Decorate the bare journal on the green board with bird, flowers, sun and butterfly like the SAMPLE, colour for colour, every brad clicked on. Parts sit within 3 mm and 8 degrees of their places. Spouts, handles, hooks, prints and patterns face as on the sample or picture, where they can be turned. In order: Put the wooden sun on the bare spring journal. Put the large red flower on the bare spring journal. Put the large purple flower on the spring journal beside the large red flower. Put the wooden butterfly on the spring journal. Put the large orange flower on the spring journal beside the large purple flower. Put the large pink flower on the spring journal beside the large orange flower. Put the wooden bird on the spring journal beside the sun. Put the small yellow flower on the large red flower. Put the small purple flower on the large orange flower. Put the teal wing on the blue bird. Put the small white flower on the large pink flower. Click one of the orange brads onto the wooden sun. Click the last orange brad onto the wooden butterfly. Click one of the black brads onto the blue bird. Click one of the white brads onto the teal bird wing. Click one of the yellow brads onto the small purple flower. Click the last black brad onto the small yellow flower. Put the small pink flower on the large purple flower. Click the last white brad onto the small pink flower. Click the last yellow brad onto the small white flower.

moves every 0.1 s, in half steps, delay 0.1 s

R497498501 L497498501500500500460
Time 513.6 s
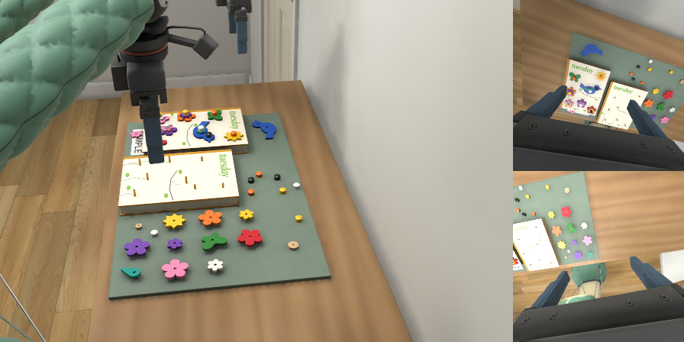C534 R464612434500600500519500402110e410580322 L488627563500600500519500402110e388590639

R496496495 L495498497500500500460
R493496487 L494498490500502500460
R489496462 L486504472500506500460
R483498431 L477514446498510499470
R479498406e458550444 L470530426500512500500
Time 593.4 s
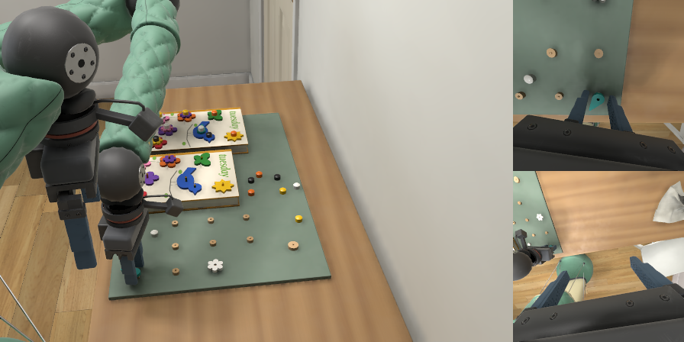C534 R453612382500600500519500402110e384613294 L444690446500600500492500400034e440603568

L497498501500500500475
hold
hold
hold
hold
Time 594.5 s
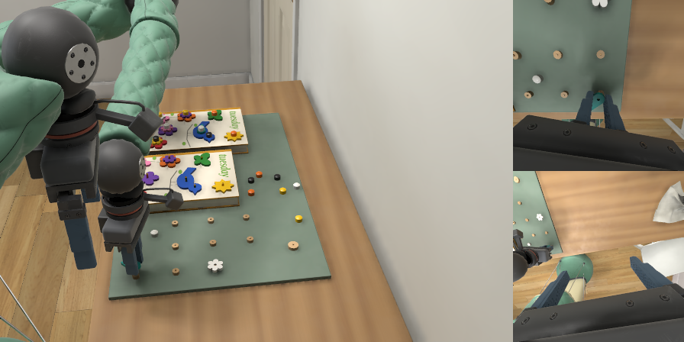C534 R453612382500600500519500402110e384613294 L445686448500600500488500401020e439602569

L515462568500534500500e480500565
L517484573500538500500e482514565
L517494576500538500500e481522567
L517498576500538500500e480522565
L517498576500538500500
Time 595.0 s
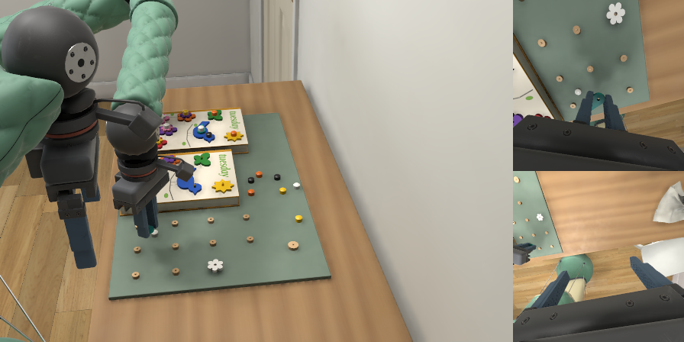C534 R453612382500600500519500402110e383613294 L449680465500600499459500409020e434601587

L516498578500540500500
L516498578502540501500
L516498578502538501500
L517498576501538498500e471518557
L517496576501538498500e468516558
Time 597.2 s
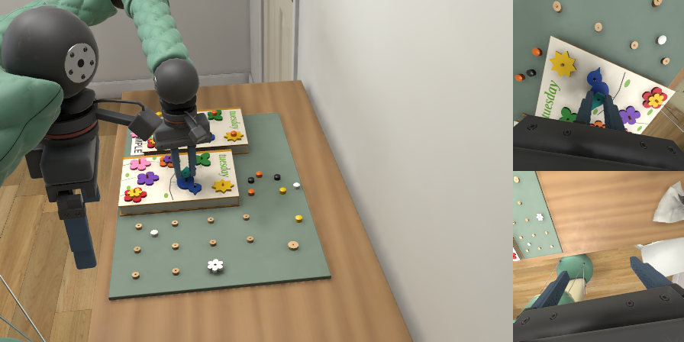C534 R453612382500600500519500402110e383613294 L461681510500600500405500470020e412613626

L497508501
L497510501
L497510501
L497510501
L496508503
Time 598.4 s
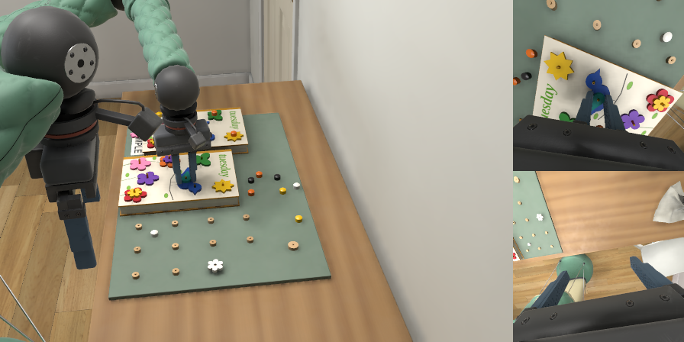C534 R453612382500600500519500402110e383613294 L461684510500600500404500472020e413614626

hold
hold
L497498501500500500510
L497498501500500500509
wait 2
L499492502
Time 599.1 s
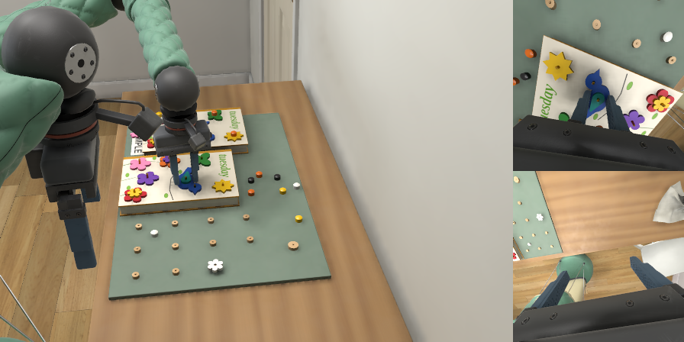C534 R453612382500600500519500402110e383613294 L461684510500600500404500472029e413614626

L499480502
L502476488500496500511
L510482466500488500500
L520490435500476500500e548488438
L529494411500466500500e563490416
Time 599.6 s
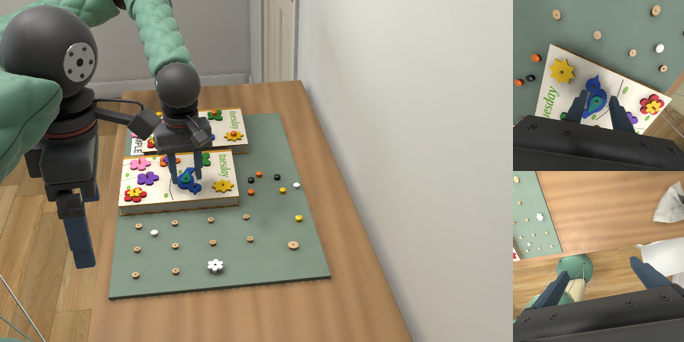C534 R452612382500600500519500402110e383613294 L462681506500600500406500466040e415613623

L533496395498462499500e568494403
L534498389498460499500e567496395
L535496387498460499500e564496389
L535496387501458498500e560496384
L533498390501460498500e551496387
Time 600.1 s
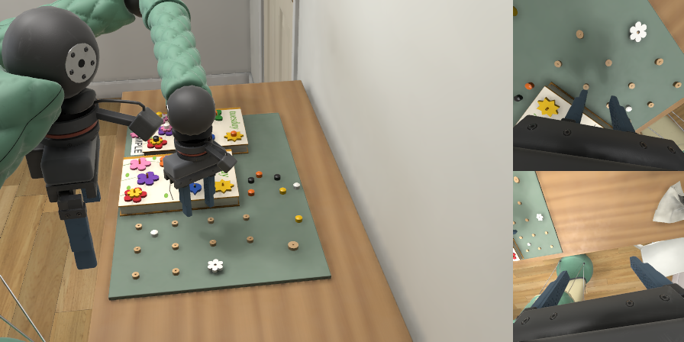C534 R453612382500600500519500402110e383613294 L471681478499600500423500436040e430609599

L534498393498462499500e546500388
L530508405498464499500
L525526422498470499500
L516532447498480499500
L509526468498488499500
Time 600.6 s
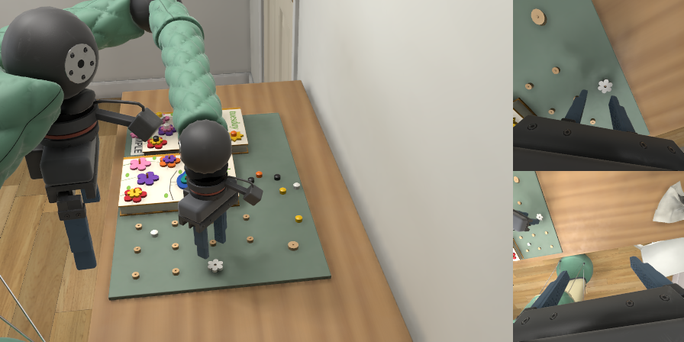C534 R453612382500600500519500402110e383613294 L479683455500600500445500417040e440609574

L502512488
hold
hold
hold
hold
hold
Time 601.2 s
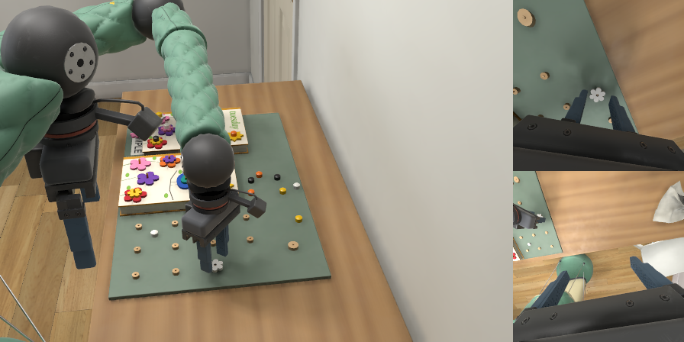C534 R452612382500600500519500402110e383613294 L480687450500600500449500414040e442612570

L498504503500498500500
L500510504
L500514504
L499510502
L497506501e503504490
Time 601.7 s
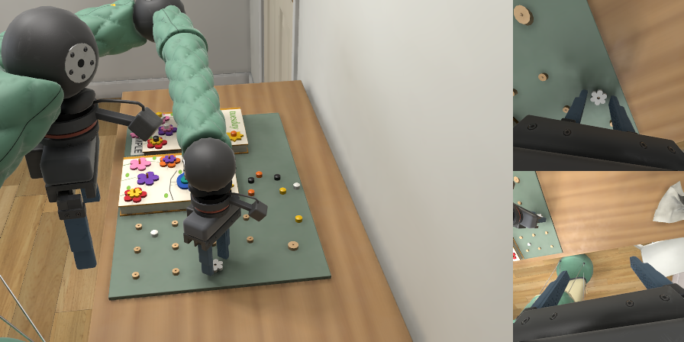C534 R453612382500600500519500402110e383613294 L481690451500600500450500413040e442613570

Le503500486
L497498501
hold
L498498503500498500475
hold
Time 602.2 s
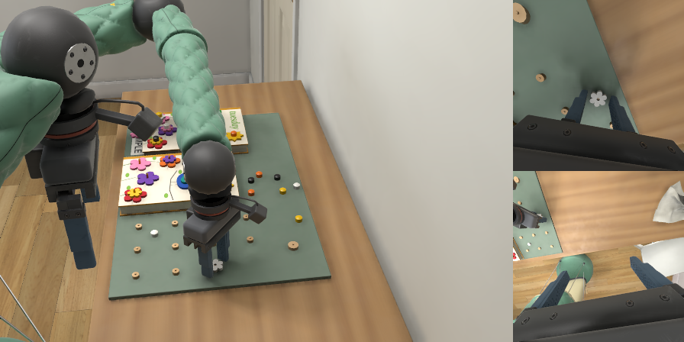C534 R453612382500600500519500402110e383613294 L480691451500600500450500413040e442612569

hold
hold
L497494501
L496484503
L493470508
L481452531501494498500
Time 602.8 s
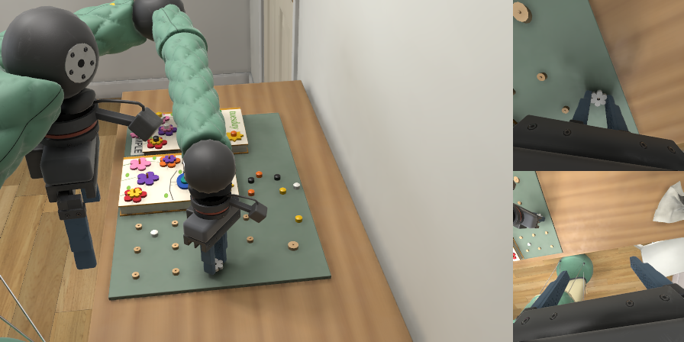C534 R453612382500600500519500402110e383613294 L480690451500600500451500413026e442612570

L464440556500486500500
L448450581500480500500e468470574
L438474596500478500500e463480587
L435492601500476500500e458488591
L435496601499474502500e456496592
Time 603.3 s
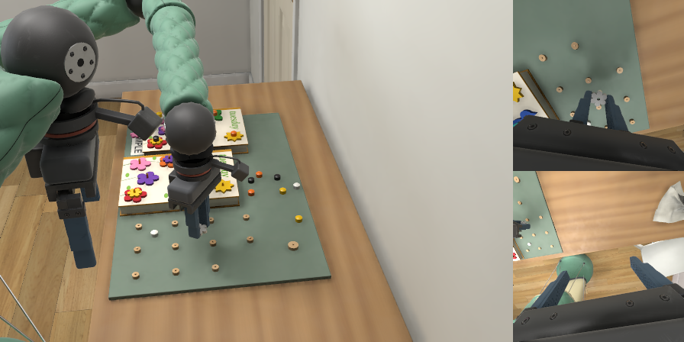C534 R452612383500600500519500402110e383613294 L471680466501600500462500408026e435604586

L435498601501474503500e451498592
L434498603502474501500e446498593
L434498603502476501500e442498589
L433498605500476500500e434502594
L433498605499474502500e428504593
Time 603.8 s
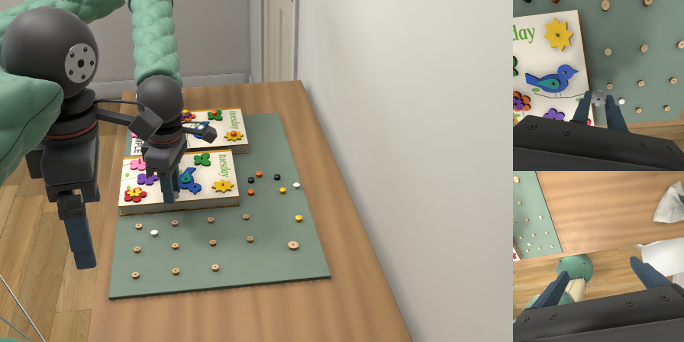C534 R453612382500600500519500402110e383613294 L455679492501600500483500401026e420601612

L434498603499474502500e424506588
L436498604502474501500
L438498599502476501500
L446498585500480500500
L457498565500484500500
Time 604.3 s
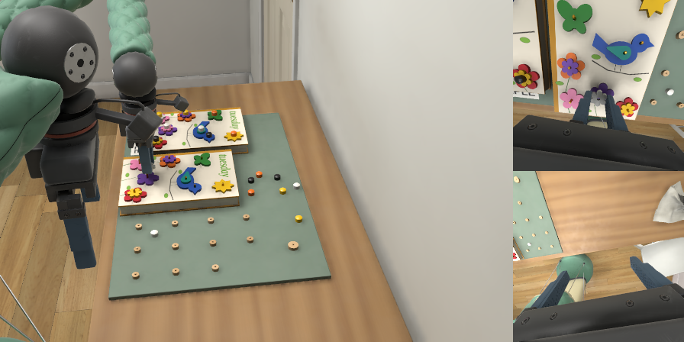C534 R452612382500600500519500402110e383613294 L439679518500600500506500400026e399603636

L473500540502490501500e466504529
L487502520
L494502506
hold
hold
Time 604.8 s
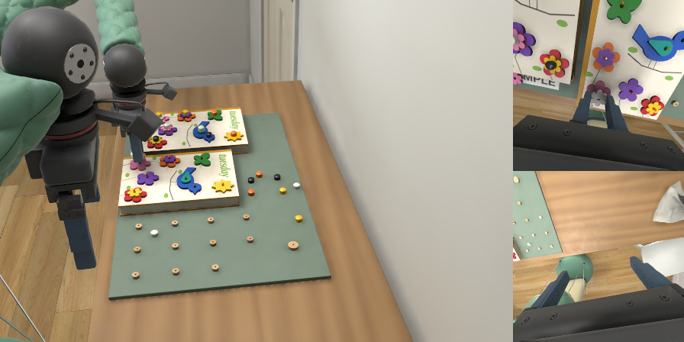C534 R453612382500600500519500402110e383614294 L433680528500600500514500401026e389604644

hold
hold
hold
L499498502
L498498503498502499500
L498498503498506499500
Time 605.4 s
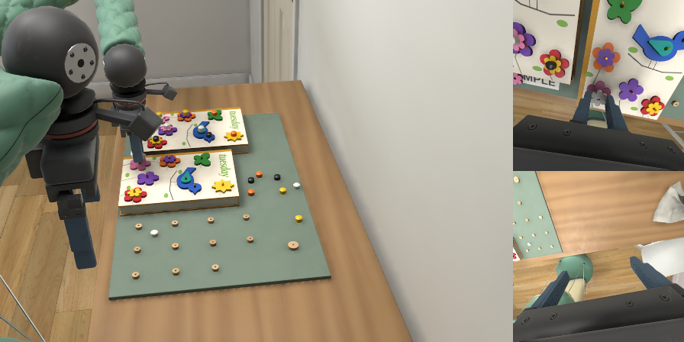C534 R453612382500600500519500402110e383613294 L433680528500600500513500401026e389604644

L496498503500508500500
L497500501500508500500
L499502502
L499502502
L497504501
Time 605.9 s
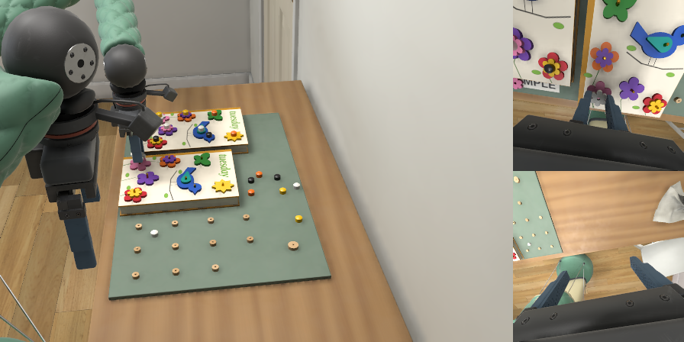C534 R453612382500600500519500402110e383613294 L433681528500600500508500400026e389605645

L497508501
L497510501
L499510502
L499510502
L497508501
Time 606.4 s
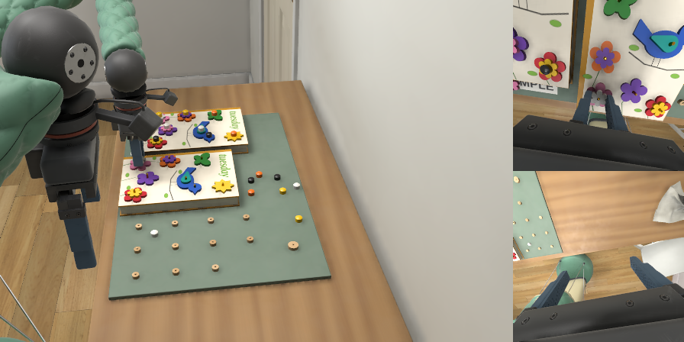C534 R453612382500600500519500402110e383613294 L433683528500600500508500400026e389606645

L497504501
hold
hold
L497498501500500500510
L497498501500500500509
hold
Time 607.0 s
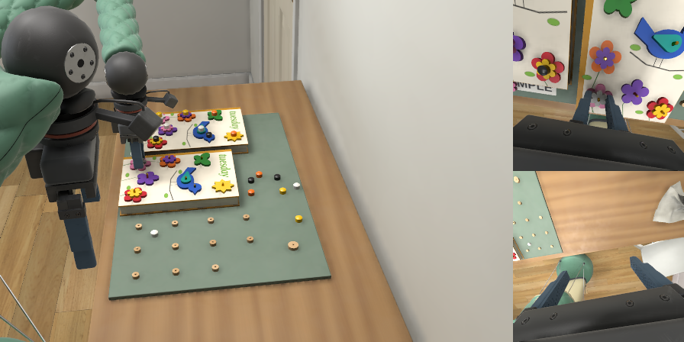C534 R453612382500600500519500402110e383613294 L432684528500600500508500400033e390607645

hold
L499496502
L499486502
L504476500500500500492
L526472494500498500500e516484484
L553476486
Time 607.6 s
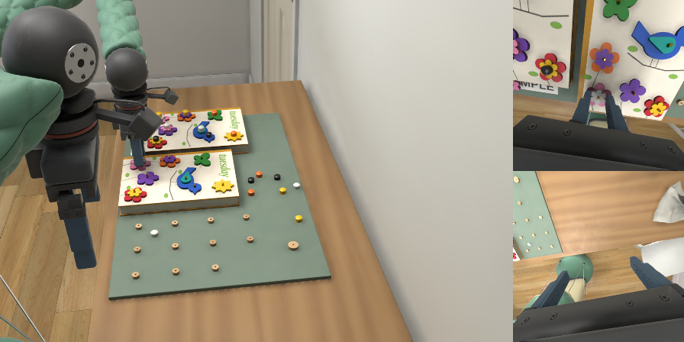C534 R452612382500600500519500402110e383613294 L433682528500600500508500400027e389606644

L580486476500496500500
L598496472500494500500
L606498470500494500500e565500445
L609496469501494498500e565500440
L604496469499494497500e563504439
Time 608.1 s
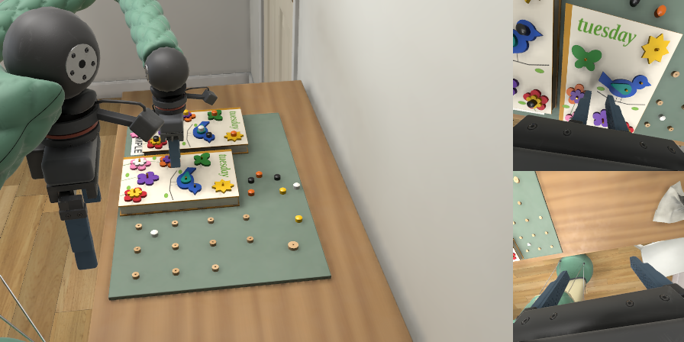C534 R453612382500600500519500402110e383613294 L457679521499600500513500401027e401604634

L604498469499494497500e562508438
L609498469498494499500e564512435
L606500470500494500500e562514434
L594502475e555514439
L581508478501496498500e546516446
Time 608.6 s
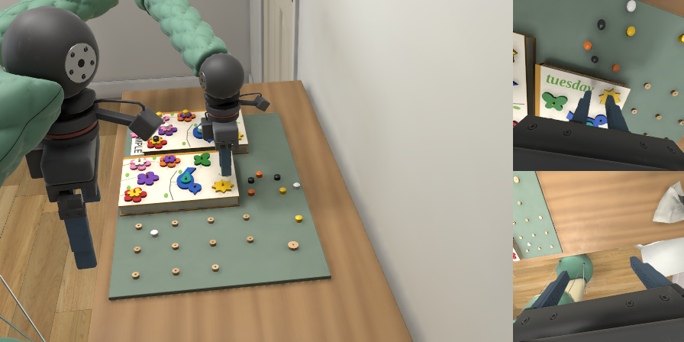C534 R453612382500600500519500402110e383613294 L484679512499600500518500402027e416605619

L557524484
L533536491499498497500
L515534497
L503518502
L497506501
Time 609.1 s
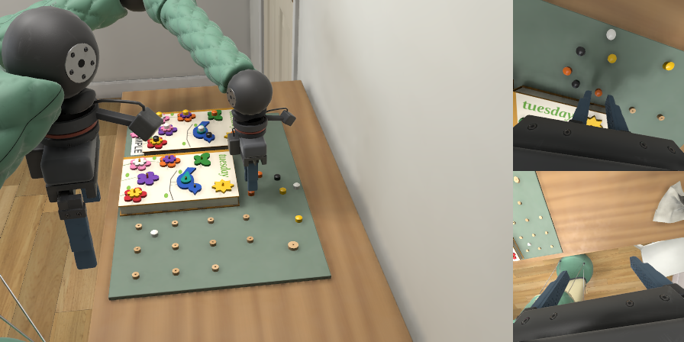C534 R453612382500600500519500402110e383613294 L496687509500600500520500402027e423609611

hold
hold
hold
hold
L499506502
L499516502
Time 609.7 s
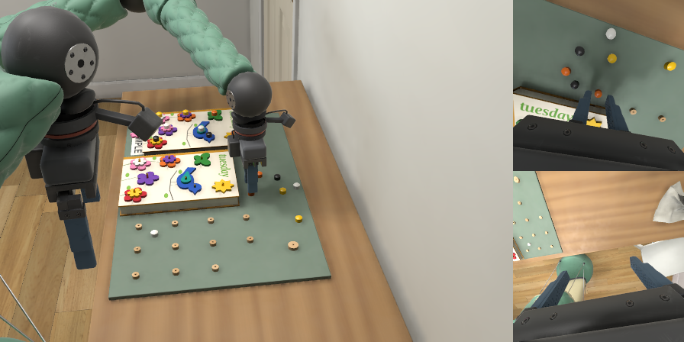C534 R453612382500600500519500402110e383613294 L496687509500600500519500402027e423610611

L499520502
L497516501
L497508501
L496502503
hold
